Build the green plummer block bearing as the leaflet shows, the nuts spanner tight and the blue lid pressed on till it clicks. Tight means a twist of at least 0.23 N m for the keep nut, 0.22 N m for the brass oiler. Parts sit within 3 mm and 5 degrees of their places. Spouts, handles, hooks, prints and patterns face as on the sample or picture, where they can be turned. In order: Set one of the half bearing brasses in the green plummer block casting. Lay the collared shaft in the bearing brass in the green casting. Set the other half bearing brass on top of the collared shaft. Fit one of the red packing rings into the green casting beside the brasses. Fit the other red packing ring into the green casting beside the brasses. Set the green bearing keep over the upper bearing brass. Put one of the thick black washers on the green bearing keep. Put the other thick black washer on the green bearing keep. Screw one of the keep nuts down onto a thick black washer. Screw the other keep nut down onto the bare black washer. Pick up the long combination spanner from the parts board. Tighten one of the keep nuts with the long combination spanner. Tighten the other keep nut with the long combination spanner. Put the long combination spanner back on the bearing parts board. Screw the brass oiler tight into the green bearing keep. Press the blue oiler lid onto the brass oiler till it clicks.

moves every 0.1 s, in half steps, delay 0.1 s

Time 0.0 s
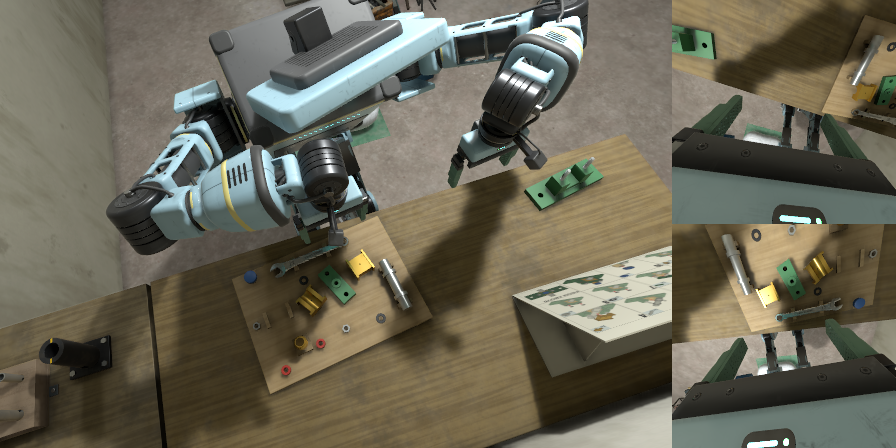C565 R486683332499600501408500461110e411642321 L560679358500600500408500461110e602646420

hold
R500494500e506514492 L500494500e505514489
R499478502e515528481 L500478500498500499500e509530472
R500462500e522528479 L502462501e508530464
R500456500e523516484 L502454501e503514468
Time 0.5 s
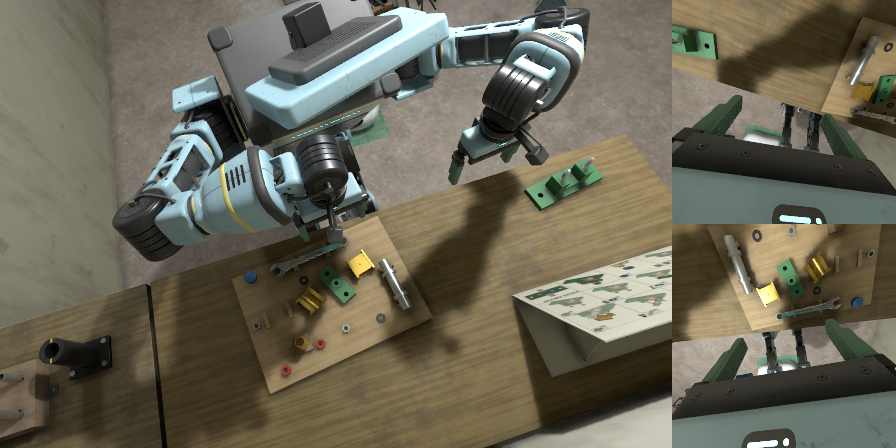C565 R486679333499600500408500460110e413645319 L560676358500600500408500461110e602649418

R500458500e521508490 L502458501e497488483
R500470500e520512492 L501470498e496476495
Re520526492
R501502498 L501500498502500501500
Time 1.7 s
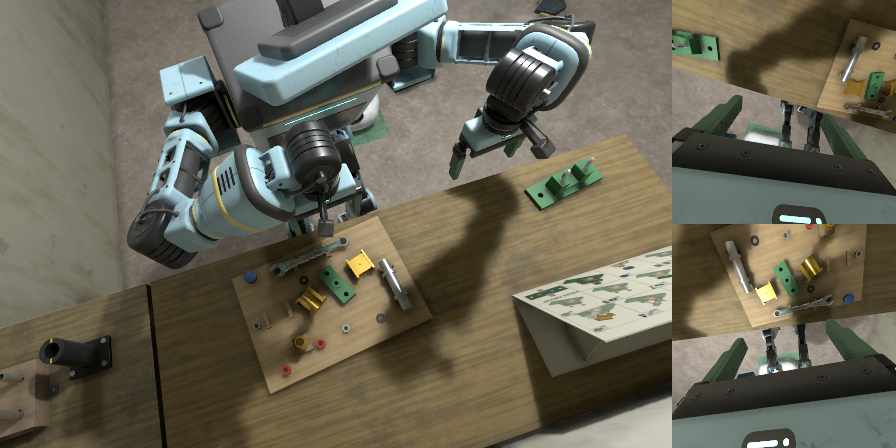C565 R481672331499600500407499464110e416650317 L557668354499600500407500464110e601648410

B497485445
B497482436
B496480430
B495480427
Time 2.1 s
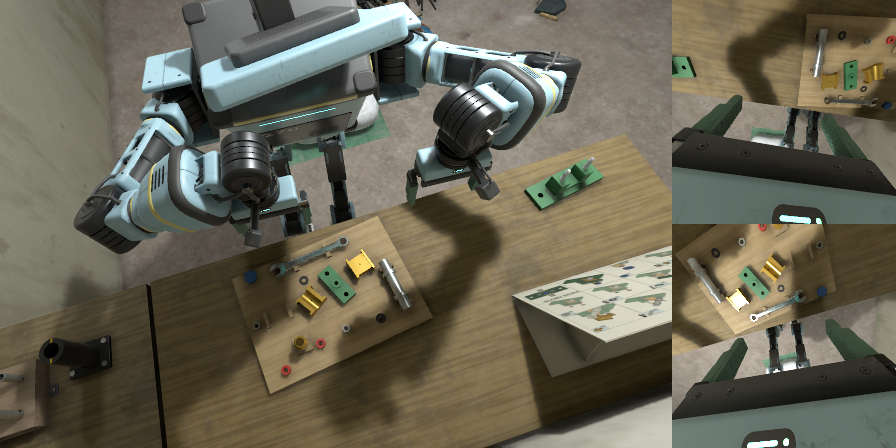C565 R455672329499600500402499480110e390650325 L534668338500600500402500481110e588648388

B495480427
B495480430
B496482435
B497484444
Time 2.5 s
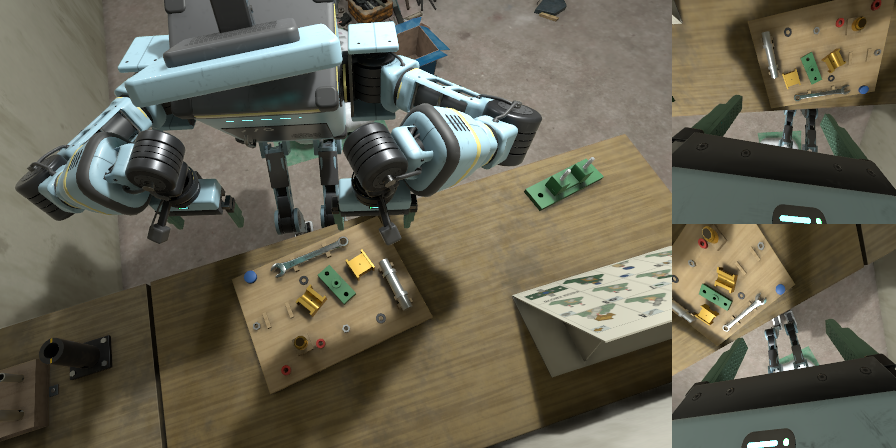C565 R422672332500600500400500502110e358650343 L501668325500600501400500503110e565648360

B498487453
B498490465
B499494479
hold
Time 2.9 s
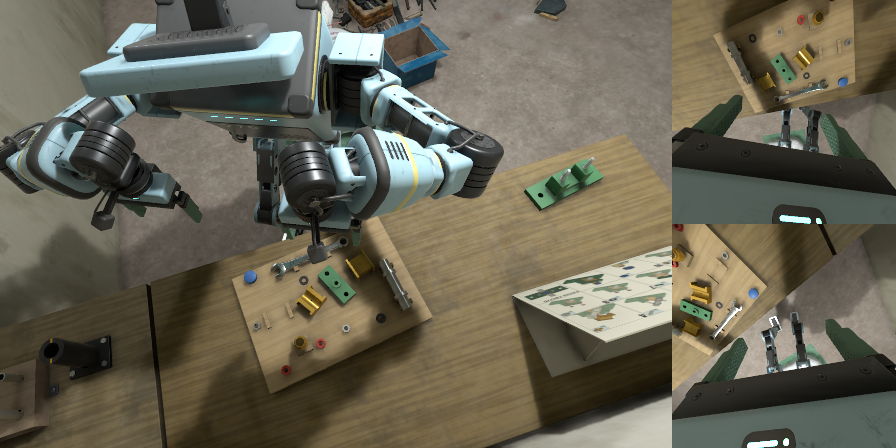C565 R404672337500600500401500515110e339650358 L480668320500600501401500516110e547648345

L502500500
hold
hold
hold
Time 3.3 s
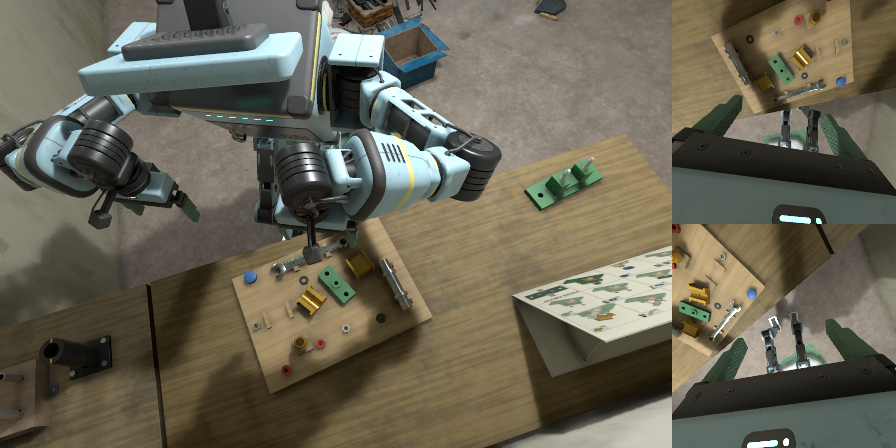C565 R404672338500600501401500516110e338650360 L480668319500600500401500516110e545648344

hold
hold
hold
E510498
E535493
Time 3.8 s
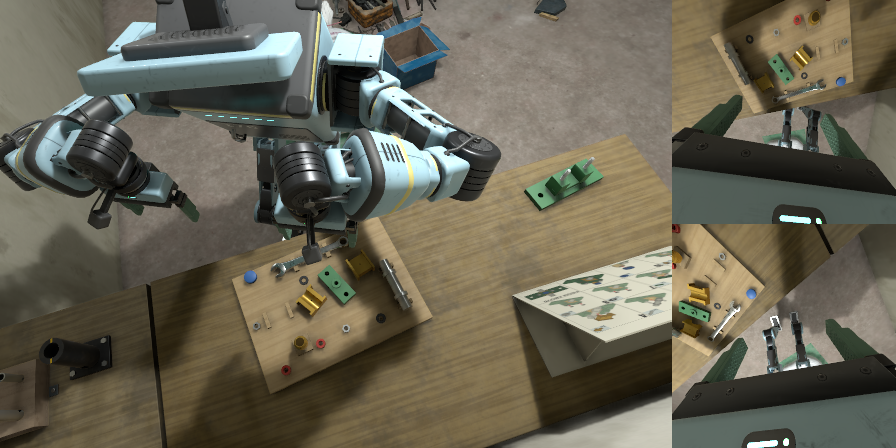C565 R403672338500600500401500516110e338650360 L480668320500600500401500517110e545648344

E569485
E599479
E616475
E613476
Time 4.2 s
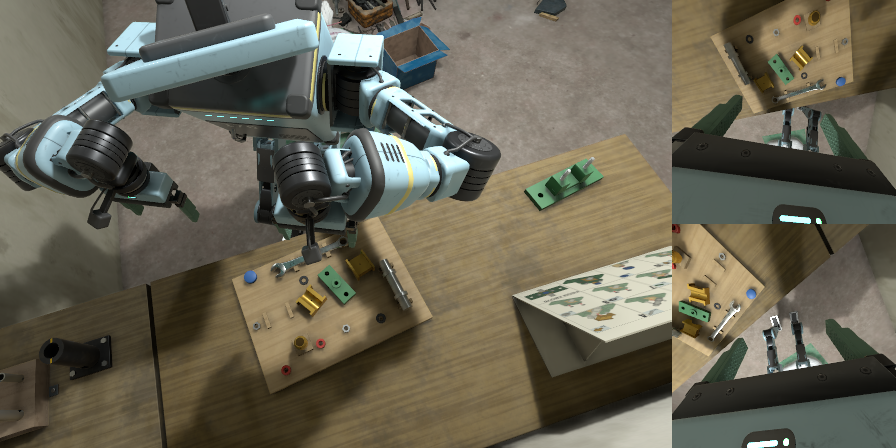C565 R403672338500600500401500516110e338650360 L480668320500600500401500517110e545648344

E591481
E556488
hold
hold
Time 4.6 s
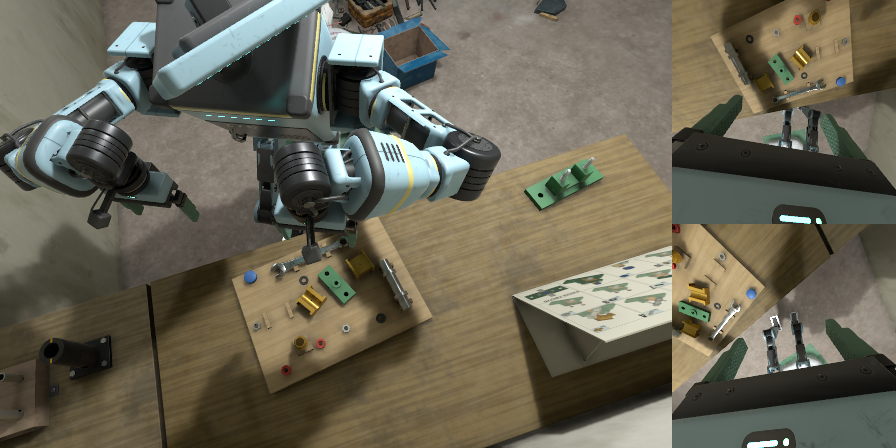C565 R403672338500600500401500516110e338650360 L480668320500600500401500517110e545648344

hold
hold
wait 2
R482504508e480492514 L497514497500504500461e504496504
R460508518e452484533 L493534493500508500500e507496507
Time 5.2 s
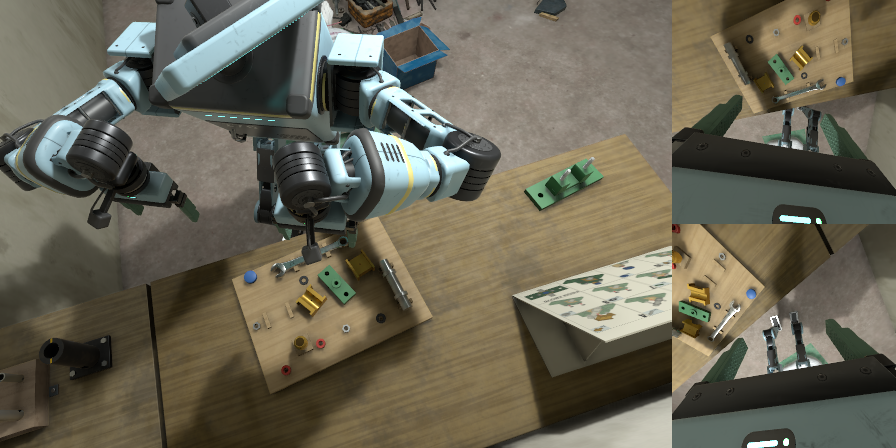C565 R403672338500600500401500516110e338650360 L480668320500600500401500517110e545648344

R431512530e425476557 L487560488500516500500e509496508
R412516539e410474578 L482582484500522500500e506500505
R403518543500500500500e408474595 L480596480499526501500e504518496
R401520543e414484600 L479604476500528500500e495538485
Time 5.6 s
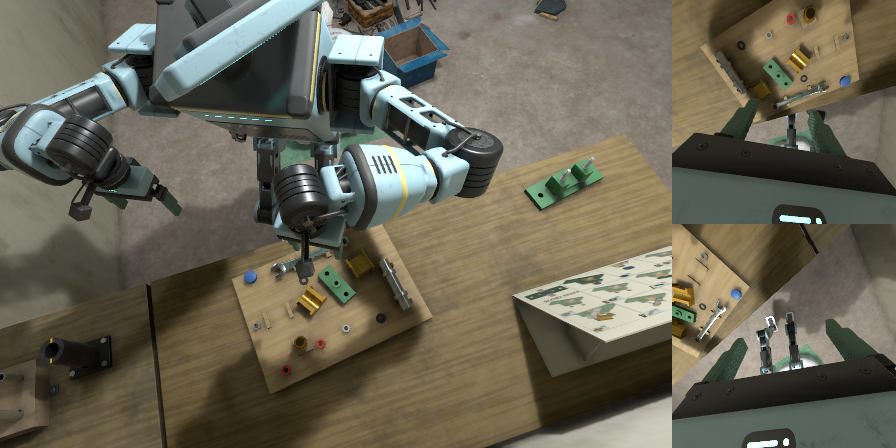C565 R390674344500600500401500516110e323646372 L477680317500600500404500527071e547647345

R399520544500500500500e423508595 L479608476500528500500e489546482
R399520544e432528592 L477608477500528500500e489548479
R399520544e440536591 L477608477500528500500e485548481
R399518544 L479604476499526501500e483558483
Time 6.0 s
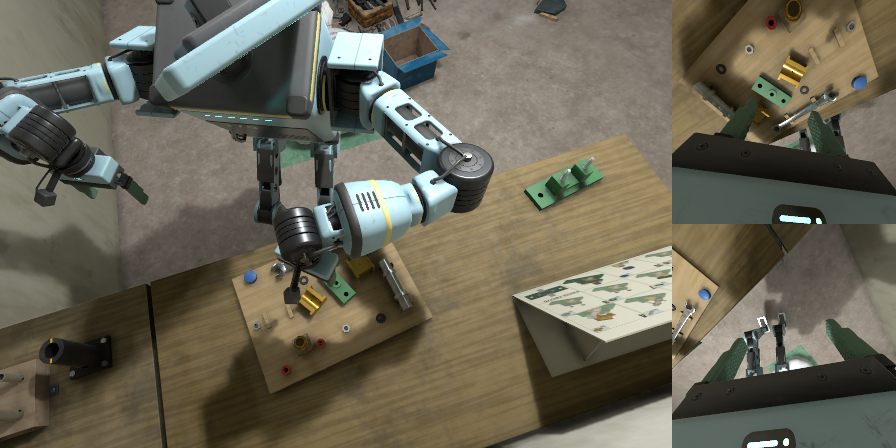C565 R368679353500600500401500516110e306647393 L473704312500600501412500547071e544657342

R403520543 L483592480499522501500
R408520541 L488582487500516500500
R425514533 L493560493499508499500
R448510523 L497542497
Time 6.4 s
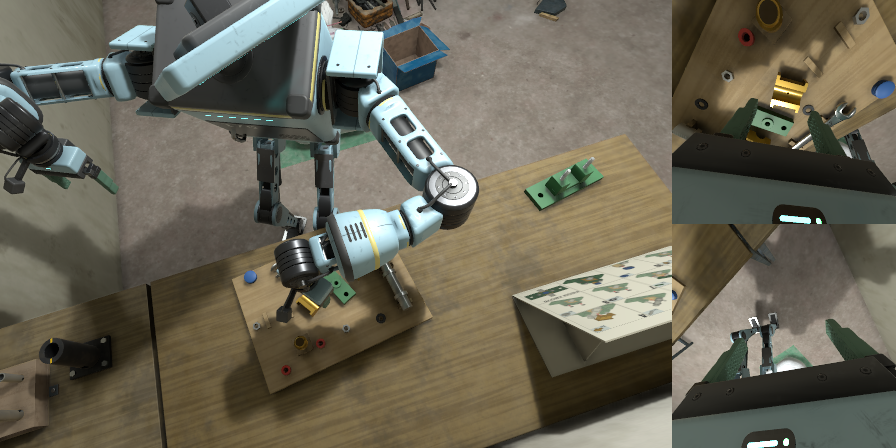C565 R347683363500600500401500516110e296656414 L469725308500600501421500562071e541668338

R477504511 L501520499499500501500
L501508499
R500500500
hold
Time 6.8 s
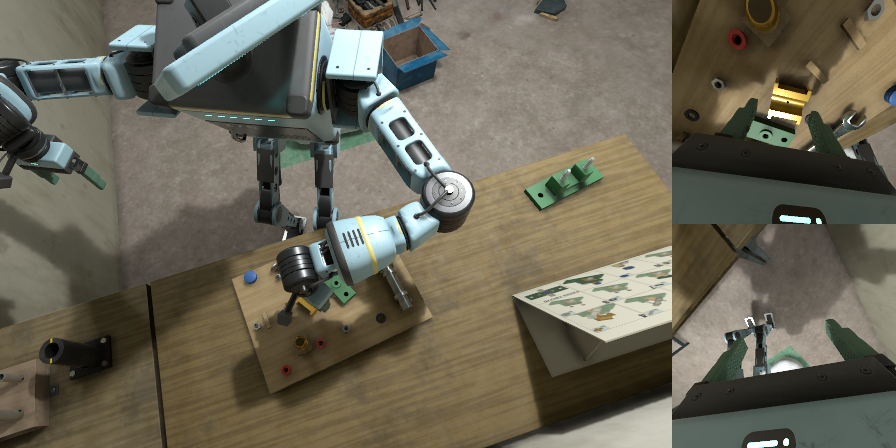C565 R340684366500600500401500516110e294659421 L469731308500600500422500563071e540671338

L499500501500502500494
L493508502
L490518502500502500500
L492526501
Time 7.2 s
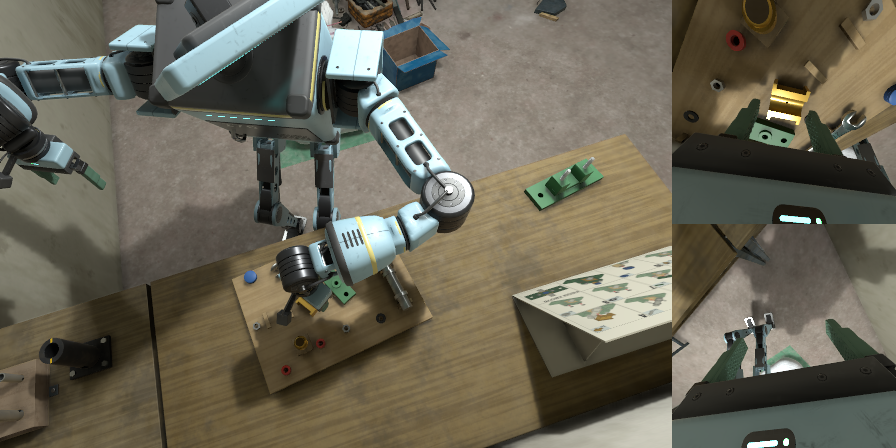C565 R340684366500600500401500516110e294659421 L468731308500600500423500563065e540671338

L497528500
L500526500
L500524500
L500516500
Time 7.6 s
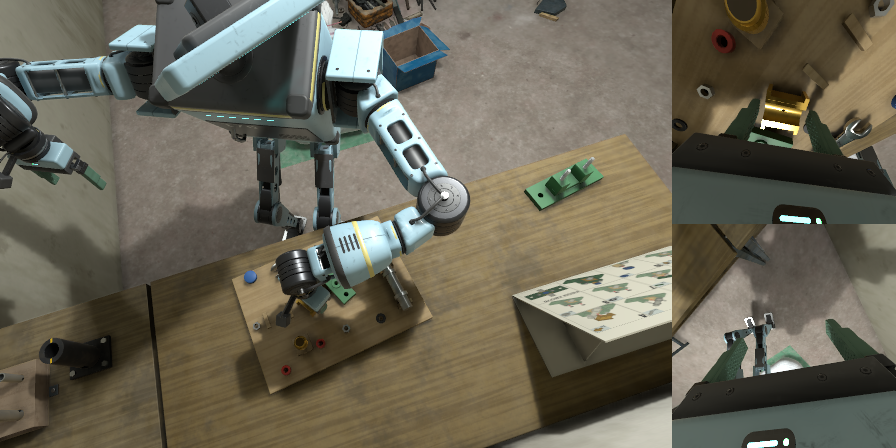C565 R340684366500600500401500516110e294659421 L467737308500600500423500564065e539674337

hold
hold
L500498500500500500478
hold
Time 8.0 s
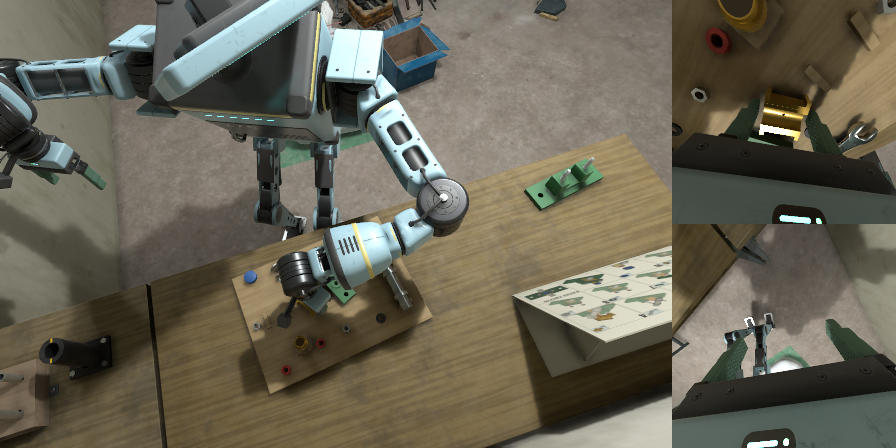C565 R340684366500600500401500516110e294659421 L467739308500600500423500564065e539675337

L500500500
hold
L500498500
L500480500e499486499
L500456500500500500490e503472500
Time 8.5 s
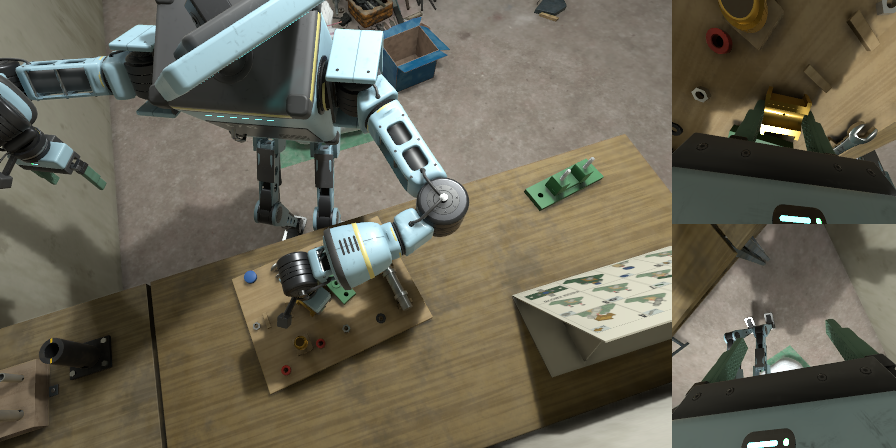C565 R340684366500600500401500516110e294659421 L467739308500600500423500564051e539675337

L504420501500498500500e510460504
L515400508500494500500e516454509
L554418521500476500500e549464530
L593454537500458500500e583484555
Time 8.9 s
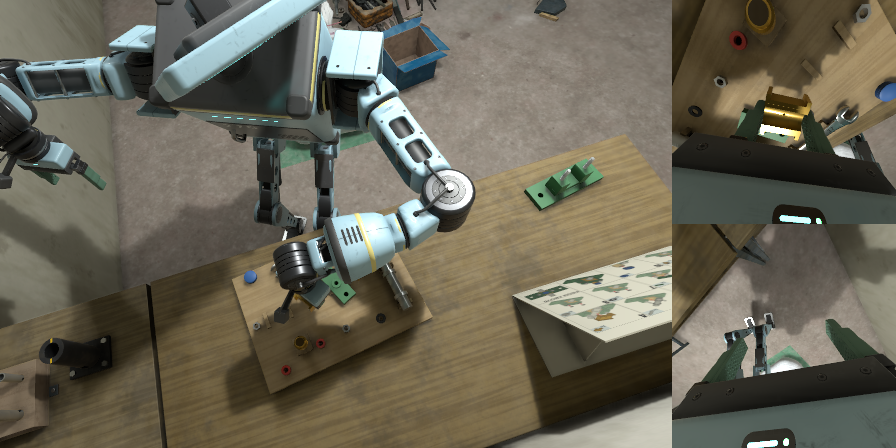C565 R339684366500600500401500516110e294659421 L468724308500600500422500562051e541667338

L615480546500450500500e598496574
L620488548500446500500e599500588
L618492548501446501500e589502595
L616494547500446500500
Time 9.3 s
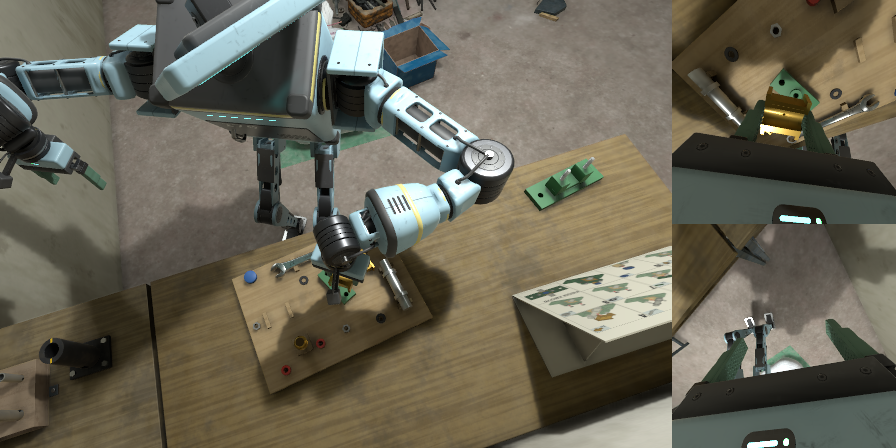C565 R340684366500600500401500516110e294659421 L491718317500600500405500531051e561665353

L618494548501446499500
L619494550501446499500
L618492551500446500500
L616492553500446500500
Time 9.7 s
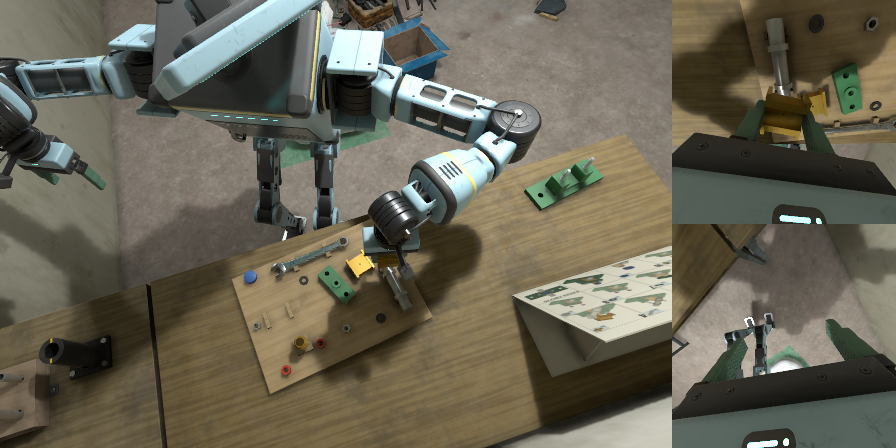C565 R340684366500600500401500516110e294659421 L517716327500600500400500490051e577667378

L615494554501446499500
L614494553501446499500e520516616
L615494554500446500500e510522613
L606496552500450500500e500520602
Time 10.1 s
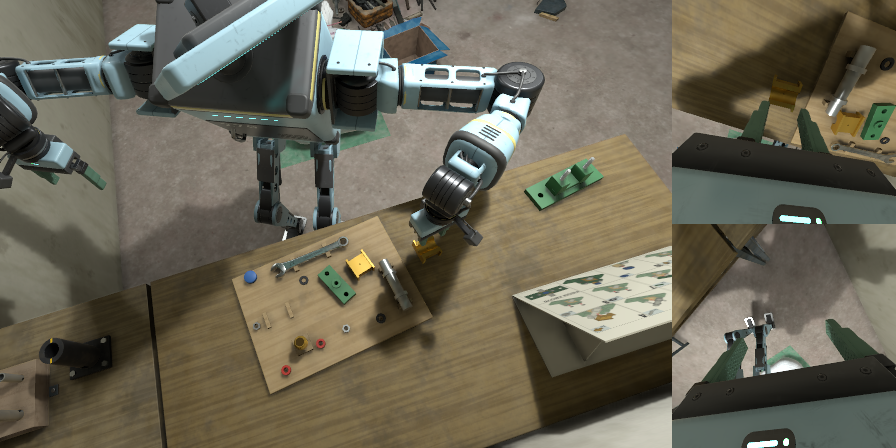C565 R340684366500600500401500516110e294659421 L543715339500600500413500451041e584670405

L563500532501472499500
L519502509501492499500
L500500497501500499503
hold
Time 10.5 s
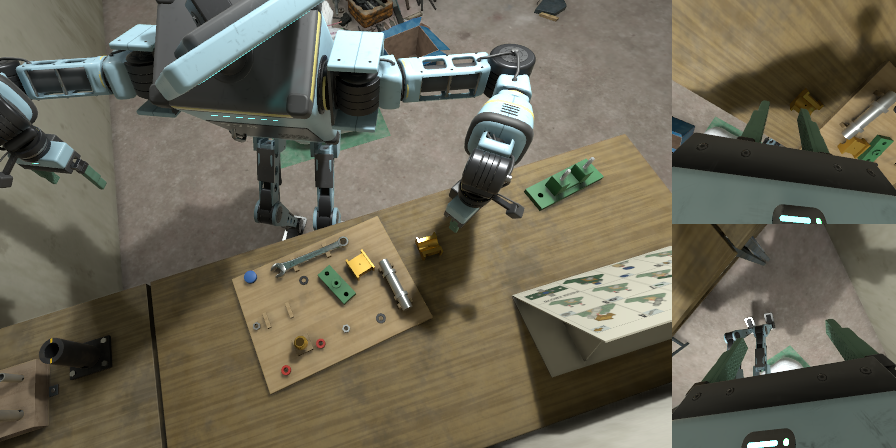C565 R340684366500600500401500516110e294659421 L557714346500600500427500432041e584672419

hold
L489508498500510500521
L473520492500524500500
L451534486500542500500
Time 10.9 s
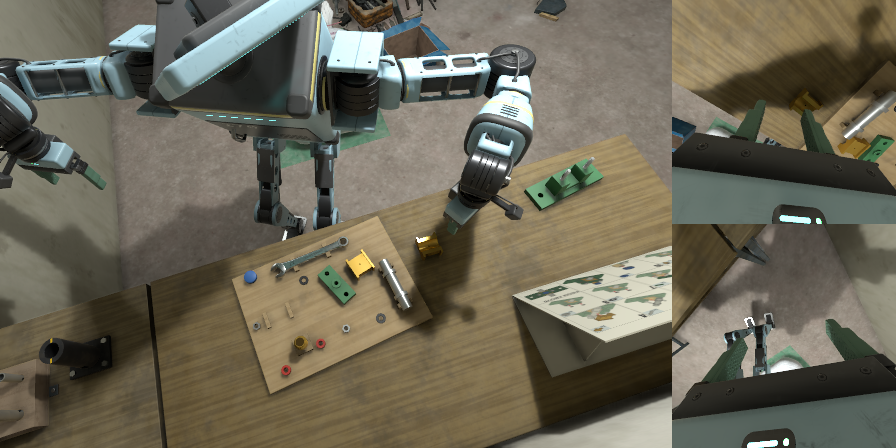C565 R340684366500600500401500516110e294659421 L556715346500600500425500434058e584672418

L437546481500556500500
L442554484499552501500
L458554487499538501500
L477548493500520500500
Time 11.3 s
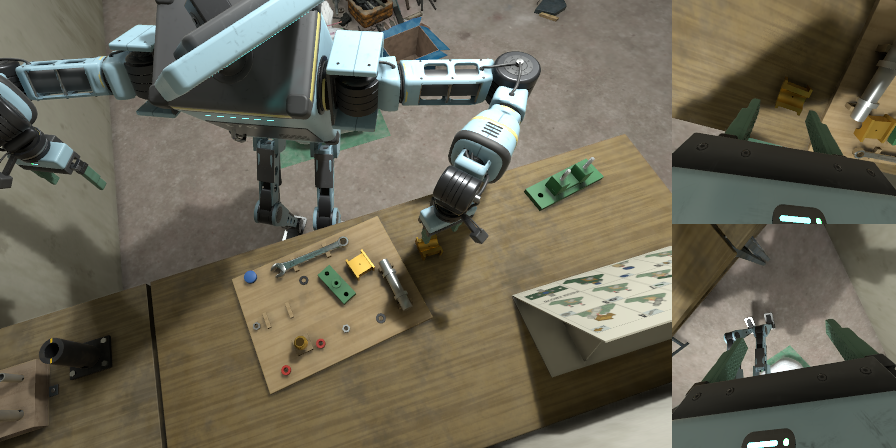C565 R339684366500600500401500516110e294659421 L545725342500600500406500465065e584670410

L491538498500508500500
L499520501
hold
L500500500
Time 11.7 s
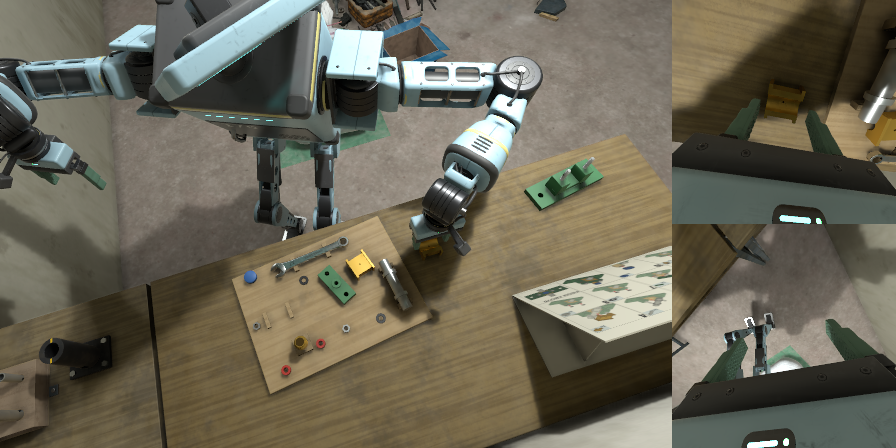C565 R340684366500600500401500516110e294659421 L542733342500600500403500474065e584670407

hold
hold
hold
L501512499
L503524497
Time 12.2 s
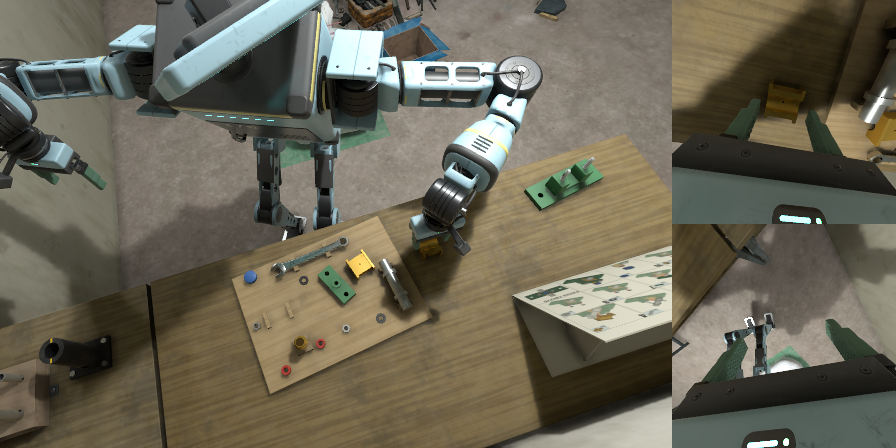C565 R340684366500600500401500516110e294659421 L542733342500600500403500474065e584670407

L501530499
L500528500
L500528500
L500524500
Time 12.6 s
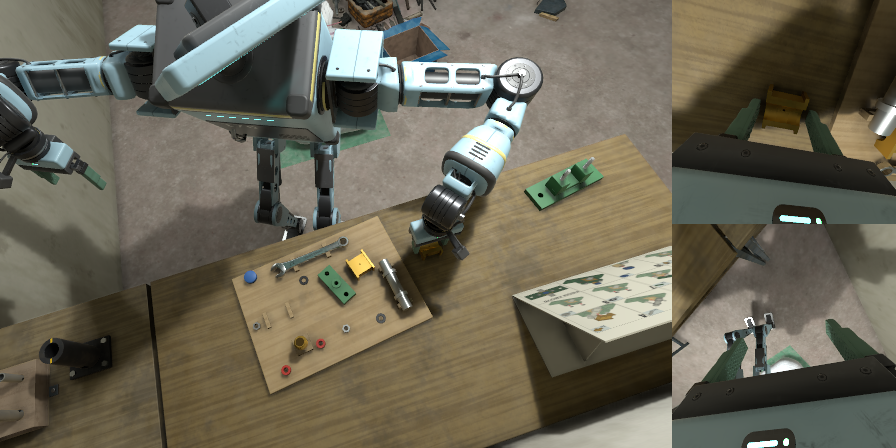C565 R340684366500600500401500516110e294659421 L542739341500600500403500474065e584670406

L500514500
hold
L500500500
hold
L500500500500500500477
hold
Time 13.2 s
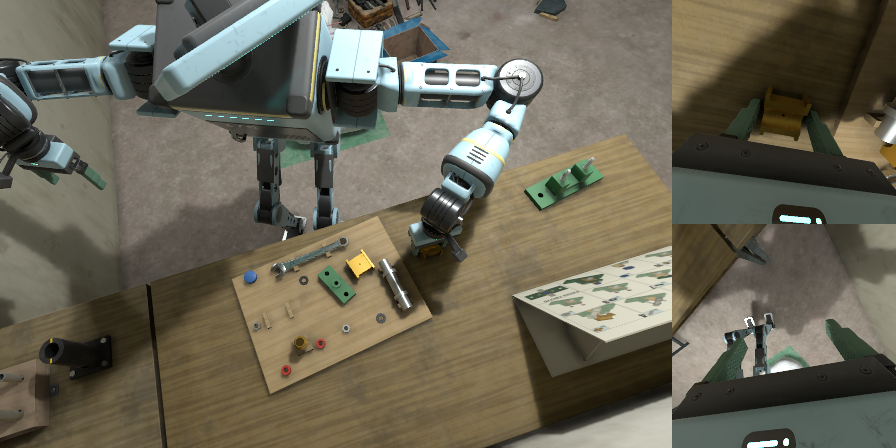C565 R340684366500600500401500516110e294659421 L542742341500600500403500474065e584670405

hold
hold
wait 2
L500496500
L500478500e502504507
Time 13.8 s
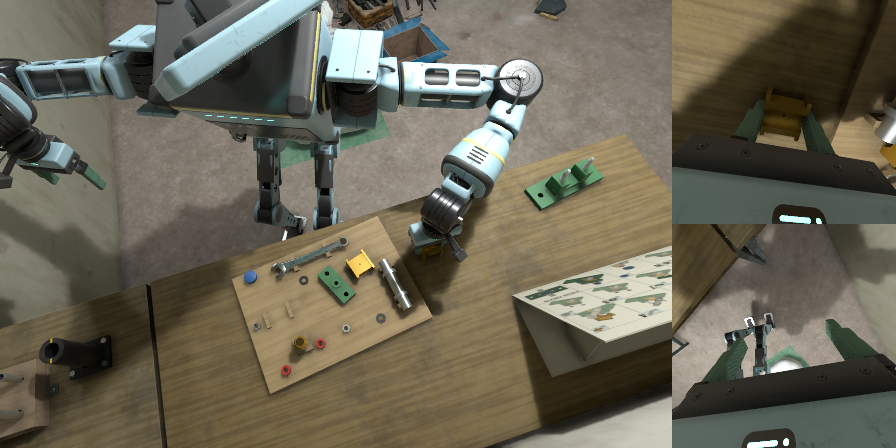C565 R340684366500600500401500516110e294659421 L542742341500600500403500474051e584670405

L500454500e502504513
L501418501e502502513
L510392506500494500500e501502520
L545408521500474500500
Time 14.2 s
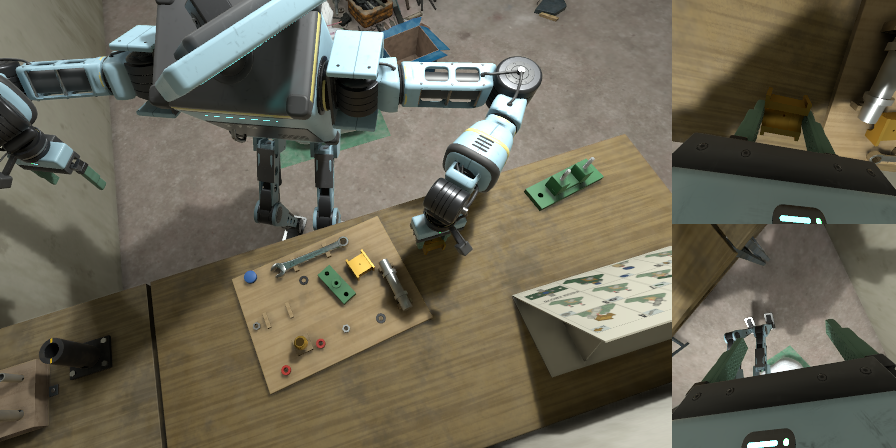C565 R340684366500600500401500516110e294659420 L542729342500600500404500473051e584671407

L585442540500454500500
L608468553500442500500
L614482556500438500500e487514590
L617488555500436500500e483516579
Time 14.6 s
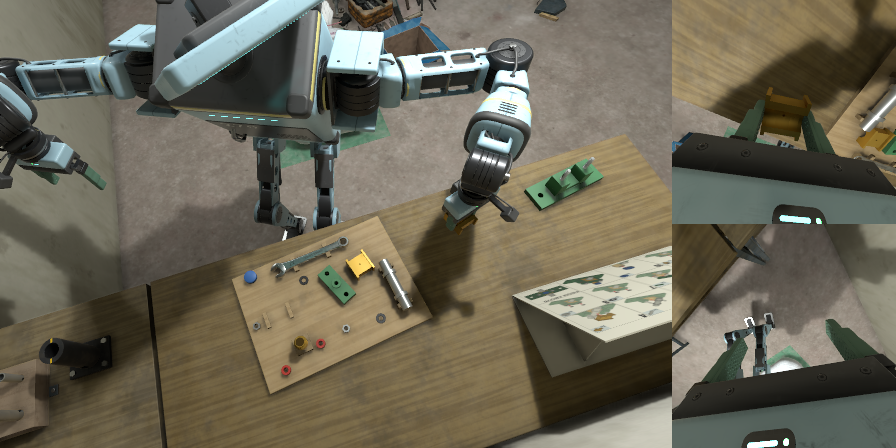C565 R340684366500600500401500516110e294659421 L561718351500600500419499441051e583672423

L618490554500436500500e481506569
L619490555501436499500e484480558
L621488557501434499500
L621486554499434499500
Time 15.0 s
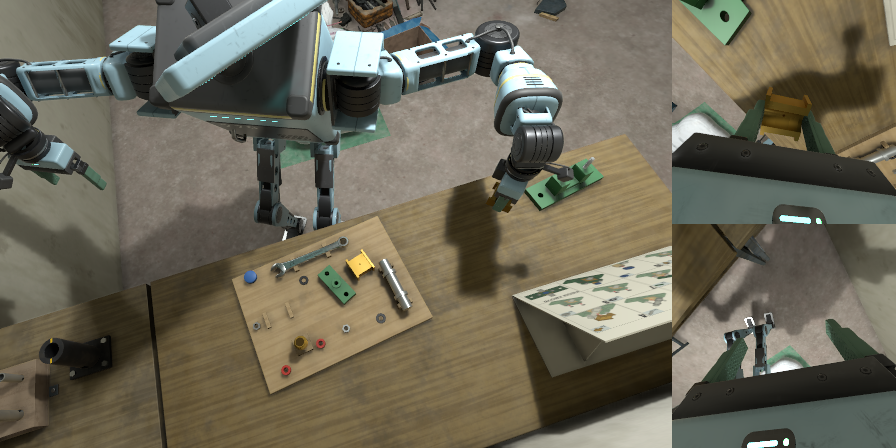C565 R340684366500600500401500516110e294659420 L587715363499600500456500410051e580673438

L619490555500436500500
L619490555501436499500e498498506
L621490554501436499500e501500496
L618490551500438500500e506494484
